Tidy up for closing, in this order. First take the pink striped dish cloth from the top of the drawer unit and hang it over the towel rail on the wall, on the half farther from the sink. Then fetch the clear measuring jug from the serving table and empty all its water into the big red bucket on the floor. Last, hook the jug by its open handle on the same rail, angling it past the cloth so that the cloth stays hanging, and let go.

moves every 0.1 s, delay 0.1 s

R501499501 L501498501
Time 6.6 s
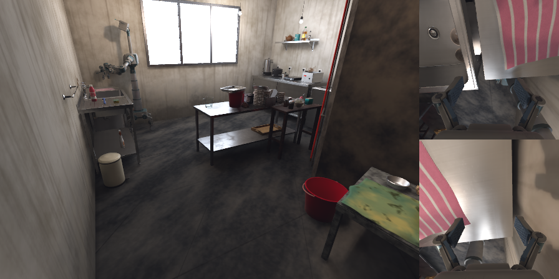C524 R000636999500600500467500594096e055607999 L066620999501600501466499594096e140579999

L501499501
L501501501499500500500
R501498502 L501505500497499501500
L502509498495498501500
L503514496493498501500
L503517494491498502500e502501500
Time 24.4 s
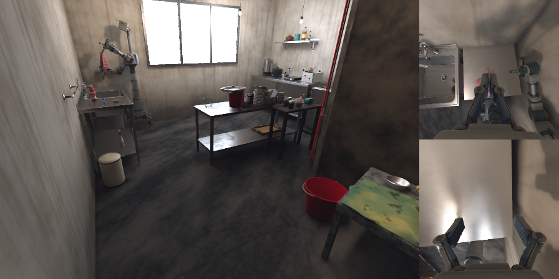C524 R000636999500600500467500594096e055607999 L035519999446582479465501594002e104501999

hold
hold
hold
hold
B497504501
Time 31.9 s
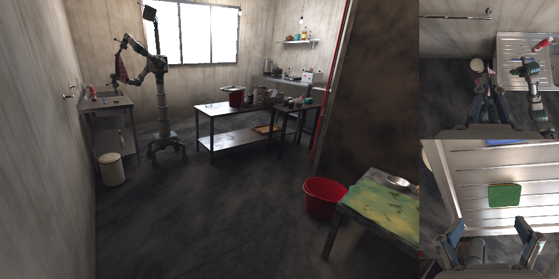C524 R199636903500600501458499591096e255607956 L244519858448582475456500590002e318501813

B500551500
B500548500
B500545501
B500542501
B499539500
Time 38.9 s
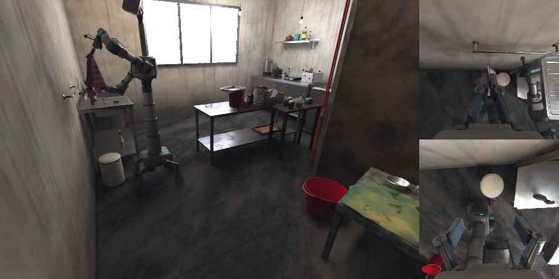C524 R193636770500600500457500590096e248607822 L238519725449582474456501590002e312501680

hold
hold
hold
hold
hold
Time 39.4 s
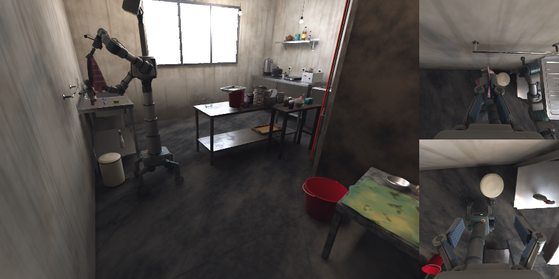C524 R193636770500600500457500590096e248607822 L238519725449582474456501590002e312501680

hold
hold
hold
hold
hold
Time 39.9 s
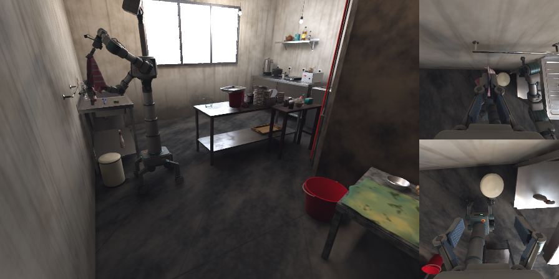C524 R193636770500600500457500590096e248607822 L238519725449582474456501590002e312501680

hold
hold
hold
hold
hold
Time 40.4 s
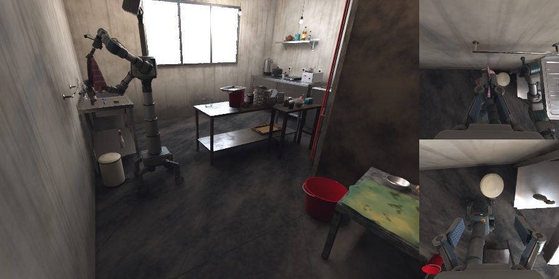C524 R193636770500600500457500590096e248607822 L238519725449582474456501590002e312501680

hold
hold
hold
hold
hold
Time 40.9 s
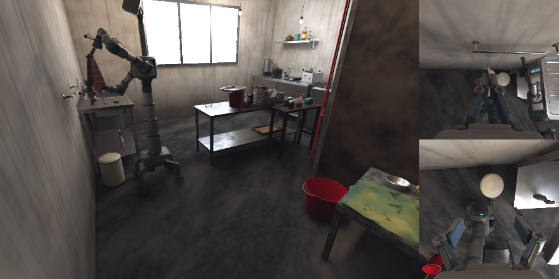C524 R193636770500600500457500590096e248607822 L238519725449582474456501590002e312501680

hold
hold
hold
hold
hold
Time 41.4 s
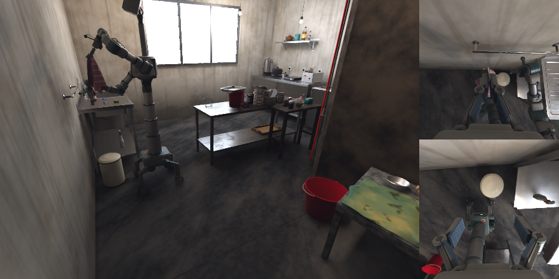C524 R193636770500600500457500590096e248607822 L238519725449582474456501590002e312501680

hold
hold
hold
hold
hold
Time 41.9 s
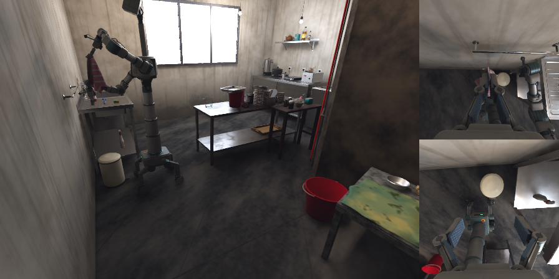C524 R193636770500600500457500590096e248607822 L238519725449582474456501590002e312501680

hold
hold
hold
hold
hold
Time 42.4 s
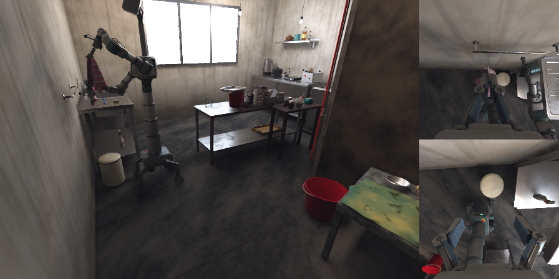C524 R193636770500600500457500590096e248607822 L238519725449582474456501590002e312501680

hold
hold
hold
hold
hold
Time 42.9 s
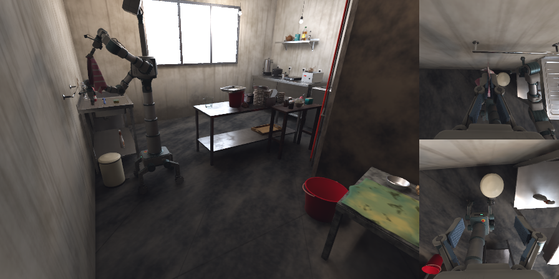C524 R193636770500600500457500590096e248607822 L238519725449582474456501590002e312501680

hold
hold
hold
hold
hold
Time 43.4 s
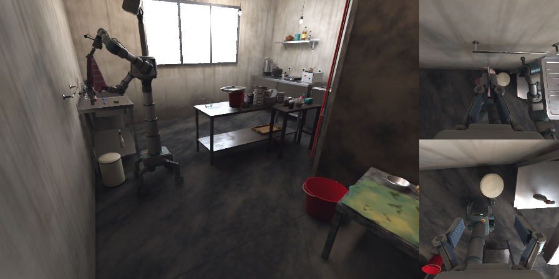C524 R193636770500600500457500590096e248607822 L238519725449582474456501590002e312501680

hold
hold
hold
hold
hold
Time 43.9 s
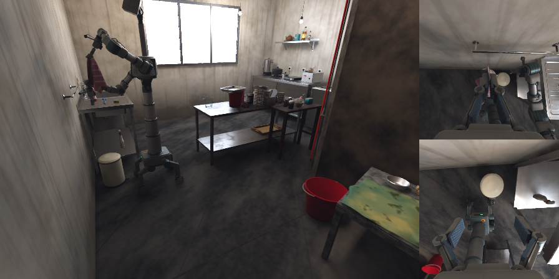C524 R193636770500600500457500590096e248607822 L238519725449582474456501590002e312501680

hold
hold
hold
hold
hold
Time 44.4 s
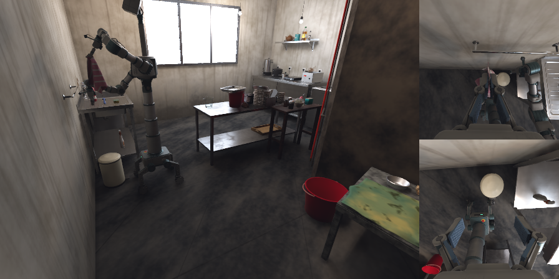C524 R193636770500600500457500590096e248607822 L238519725449582474456501590002e312501680

hold
hold
hold
hold
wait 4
R501497502 L500497501
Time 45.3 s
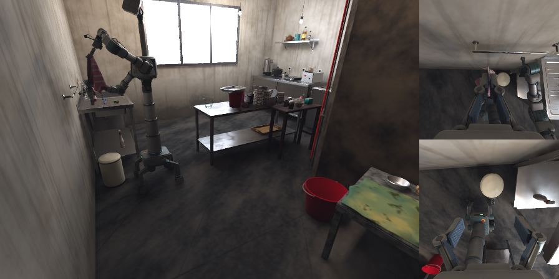C524 R193636770500600500457500590096e248607822 L238519725449582474456501590002e312501680

R503491508499498501500e494499512 L493494500499500502500
R505483516498496503500e484497534 L483489498497500505500
R507475526497494504500e476492553 L472484497496500508500
R510469533496492505500e475488560 L463479497495500511500
R512465538495490505500e480485559 L458476497494500512500
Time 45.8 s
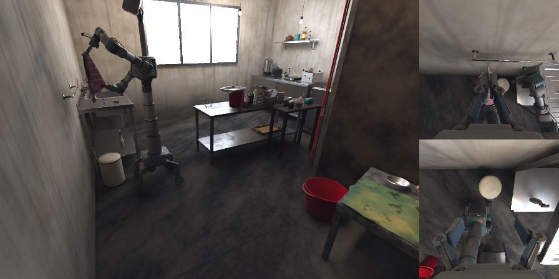C524 R196625781492600496448500586096e241605842 L224512722439574470456500590002e308500683

R513463539495489504500e486483555 L455474496493500513500
R513462539496489505500e488479554 L455473494493500514500
R513462539496490505500e489472557 L455474493493500514500
R513464537496490505500e490464558 L457478491494500512500
R512466533496491504500e493459556 L460482490495500511500
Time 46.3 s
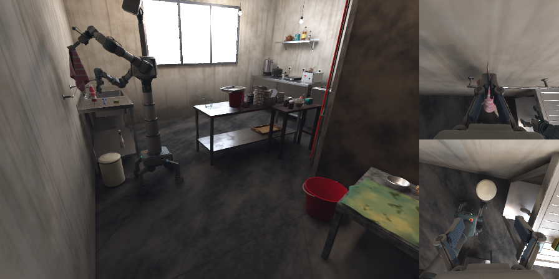C524 R202606801483598485433500574096e235593873 L199501719426556462455501589002e300498692

R511472527497492503500e497464545 L466488488497500508500
R508478520498494502500e500472533 L471495487498500505500
R505487510499497501500e500484517 L475500486
L478501485
R502498498 L481502487
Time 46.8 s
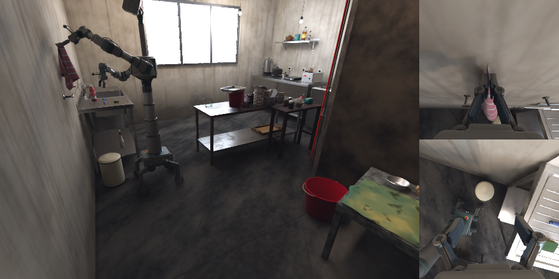C524 R205599809482597482428500570096e235580888 L184499713423550461455500589002e293500698

L484502489
L491500494
L499500498
L503509500
L503519499
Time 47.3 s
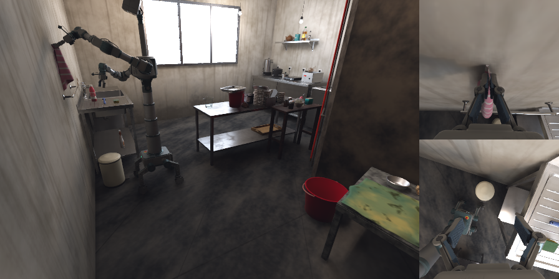C524 R205599809482597482428500570096e235581888 L180503711423550461455500589002e290502699

L502528499
L501533498
L501535499
L502534499
L503534500
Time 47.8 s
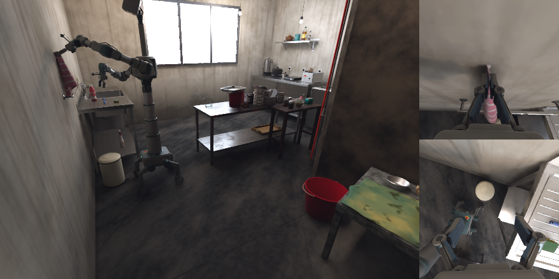C524 R205600808482597482428500570096e235581888 L179521711423550461455500589002e290510693

L502534500
L502535499
L502534499
L502534499
L502534499
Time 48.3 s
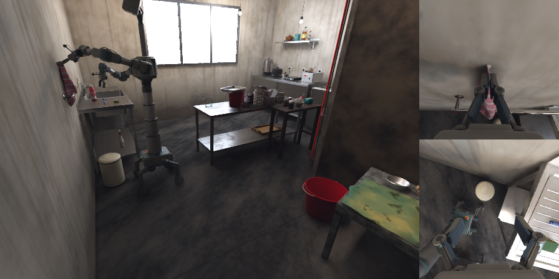C524 R205599808482597482428500570096e235581888 L180541711423550461455500589002e290518689

L502534499
L502534500
L501535500
L501534499
L502530499
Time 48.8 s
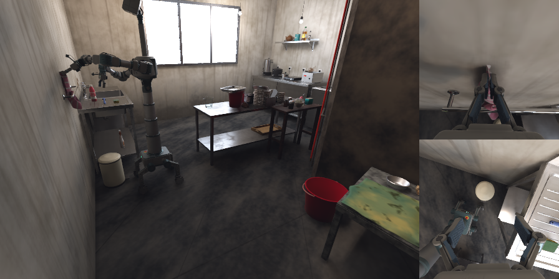C524 R205599808482597482428500570096e235581888 L179558711423550461455500589002e289527687

L503524499
L502512499
L502503500
hold
hold
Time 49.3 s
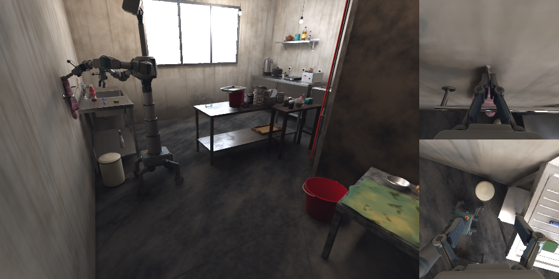C524 R205599808482597482428500570096e235581888 L180565711423550461455500589002e288531686

hold
hold
R502498499 L502498498
R503497499 L503497497
hold
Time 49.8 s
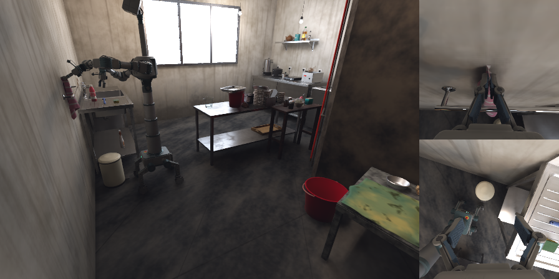C524 R205599808482597482428500570096e235580888 L180565710423550461455500589002e288531686

hold
R502498499
hold
hold
hold
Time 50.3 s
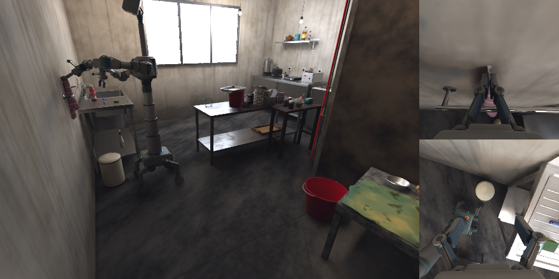C524 R205599808482597482428500570096e235580888 L180565710423550461455500589002e289531686

hold
hold
hold
hold
hold
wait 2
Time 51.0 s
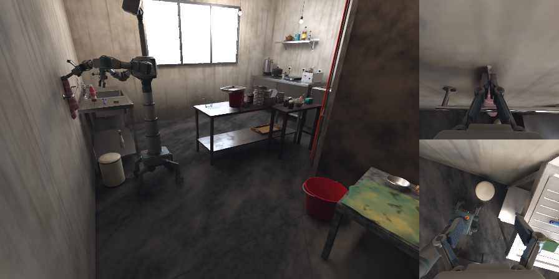C524 R205599808482597482428500570096e235580888 L180565710423550461455500589002e289531686

hold
hold
hold
hold
hold
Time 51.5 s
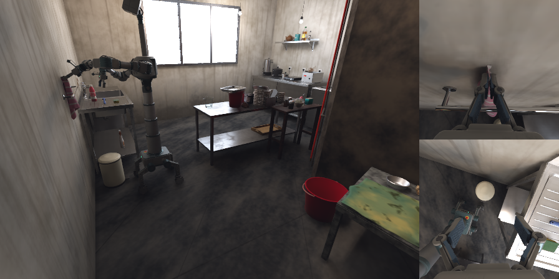C524 R205599808482597482428500570096e235580888 L180565710423550461455500589002e289531686

L510500503
L520503508
L530505513
L537506517
L541507519
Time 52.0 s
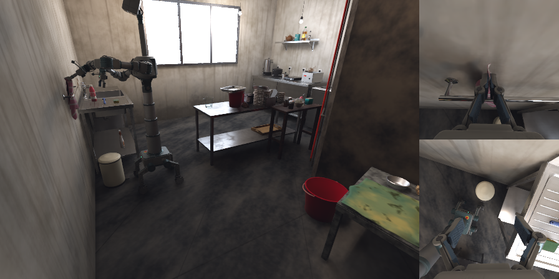C524 R205599808482597482428500570096e235580888 L193567716422549461455500589002e292531682

L541509520
L540515520500500499500
L538521519
L533528516
L528534513
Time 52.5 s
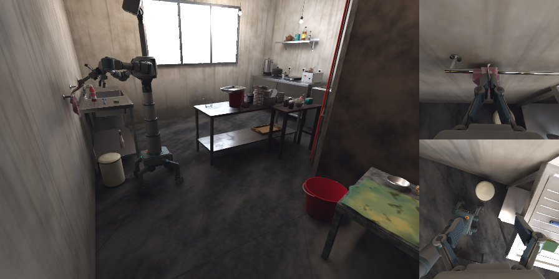C524 R205599808482597482428500570096e235580888 L212579726422550461455500589002e294534679

L522539511
L517543508
L509545503
L502545499
L495544496
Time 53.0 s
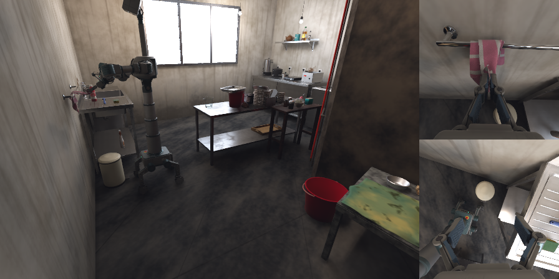C524 R205599808482597482428500570096e235581888 L217602728423550461455500589002e292547681

L490542494e491512510
L483538490e487497513
L476533487e484493517
L474525485e488496513
L476517486e490500512
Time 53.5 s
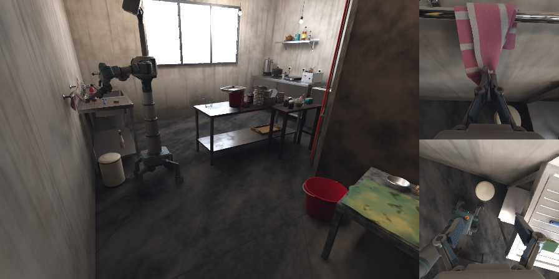C524 R205599808482597482428500570096e235580888 L207620723423550461455500589002e286550688

L479509487
L483503489
L491501494
hold
hold
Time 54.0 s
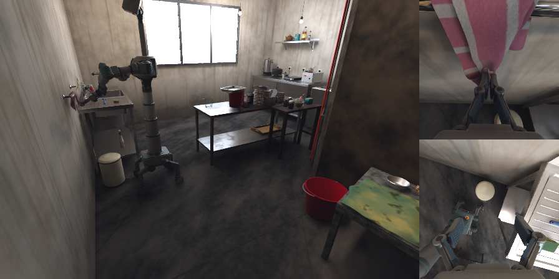C524 R205599808482597482428500570096e235580888 L199624719423550461455500589002e284550690

hold
hold
hold
hold
hold
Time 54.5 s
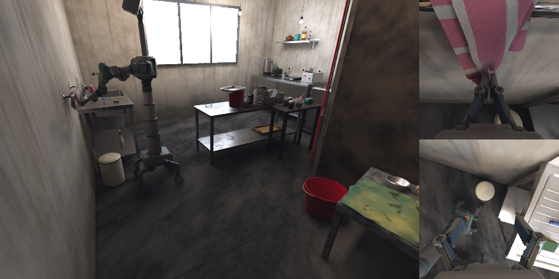C524 R205599808482597482428500570096e235580888 L199623719423550461455500589002e284550690

L502499499500500500524
hold
hold
L501498500
L501498500500500500527
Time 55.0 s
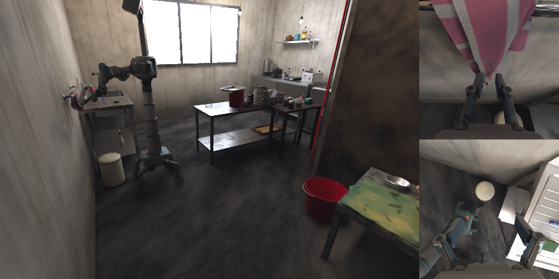C524 R205599808482597482428500570096e235580888 L199624719423550461455500589026e284550690

hold
hold
hold
hold
hold
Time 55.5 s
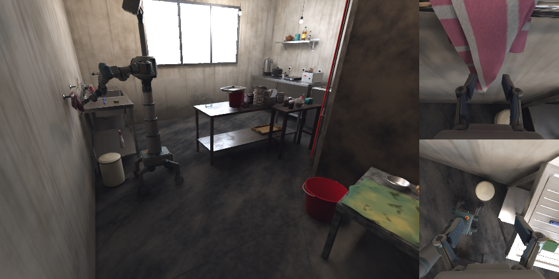C524 R205599808482597482428500570096e235580888 L199624719423550461455500589053e284550690

L505498501
L513497505501500498500
L521496509503500496500
L527495512503500494500
L530494512504498493503
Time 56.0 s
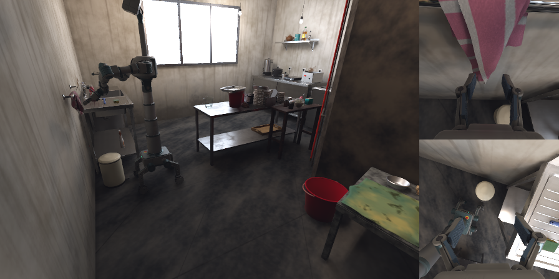C524 R205599808482597482428500570096e235580888 L206623723426555463455500589053e286548688

L532492509506495493503
L532490504509492492505
L527488497510489493500
L522488492510487494507
L519488490511486494500
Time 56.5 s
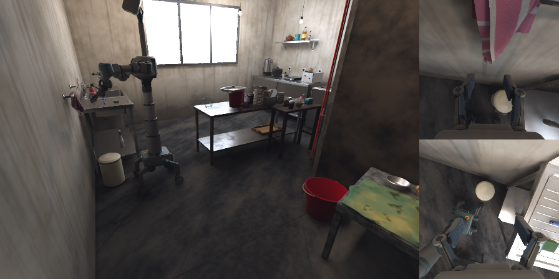C524 R205599808482597482428500570096e235580888 L221617724441571462440493579063e290544683

L518487489511486494503
L519487490511486494500
L519487490510486495504
L519488490510486495500
L519488490511486494504
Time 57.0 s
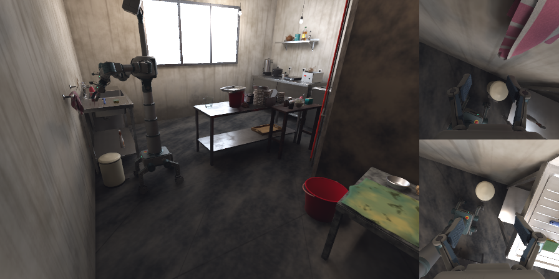C524 R205599808482597482428500570096e235580888 L230611719457583463422487561071e297540676

L519487490511487494500
L519487490510487494504
L519487490510486494500
L519488490510486494503
L519488491511486495500
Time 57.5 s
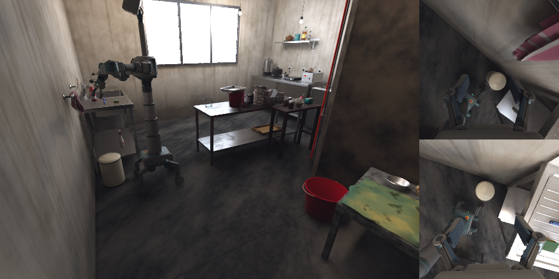C524 R205599808482597482428500570096e235580888 L239605714475593472408486537083e305538670

L519487491511486495504
L519487490510487494500
L519487490510487494504
L519487491511486494500
L519488491510486494503
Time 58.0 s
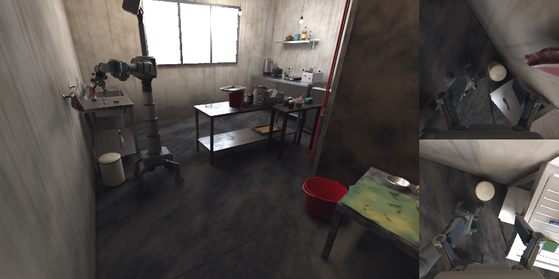C524 R205599808482597482428500570096e235580888 L249599709490599487401492510091e315537665

L518488491509487495500e517496493
L516489493509489495500
L513491494507491496500
L509494496505494497500
hold
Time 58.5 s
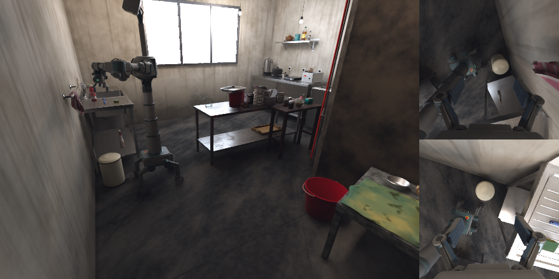C524 R205599808482597482428500570096e235580888 L256594705500600500400500490094e323536662

L502498500
hold
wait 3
L501500500
hold
L501499501
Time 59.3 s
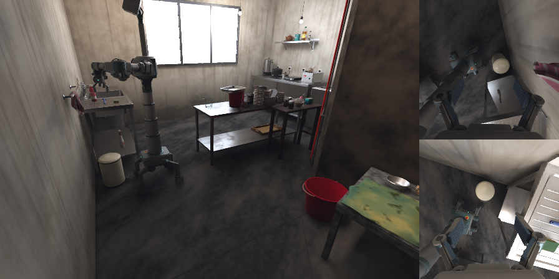C524 R205599808482597482428500570096e235580888 L256594705500600500400500490094e323536662

hold
hold
hold
B500501501
B499502505
B497502509
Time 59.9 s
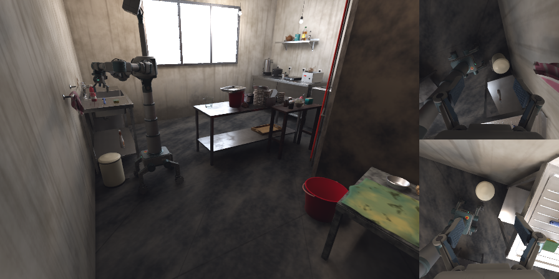C524 R205599807482597481428500569096e234580887 L256594705500600500401500490094e324536662

B496502513
B495503516
B494504520
B492505524
B491506528
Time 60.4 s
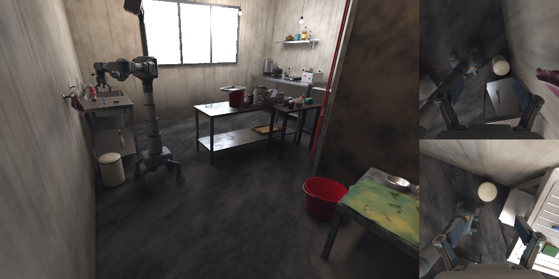C524 R208599799483597480423500564096e232580880 L266594700500600500401500483094e337536661

B490507532
B490507536
B488507540
B487508543
B486509546
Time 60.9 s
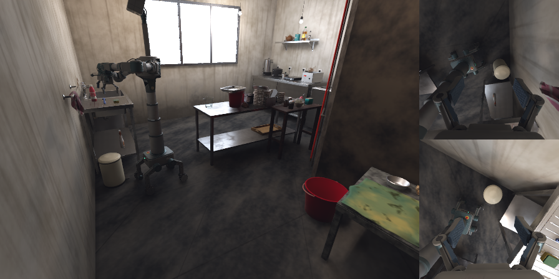C524 R217599779487597478414500552096e229580865 L290594690500600500405500468094e363536662

B485510549
B484510553
B483511556
B482511559
B480512562
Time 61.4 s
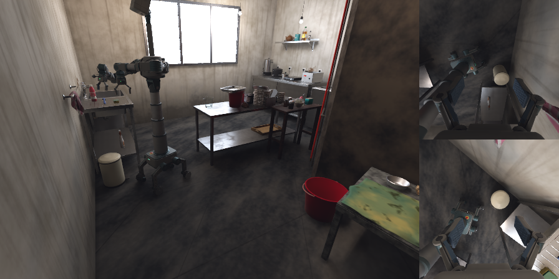C524 R232599757491597476406500535096e227580843 L320594684500600500413500451094e399536671

B480512565
B479513568
B478513570
B477513572
B477513575
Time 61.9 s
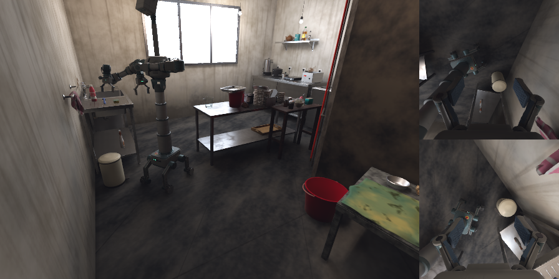C524 R259599733497597475401500510096e233580815 L362594684500600500428500431094e442536692

B477514577
B476515579
B475515581
B474515582
B474515583
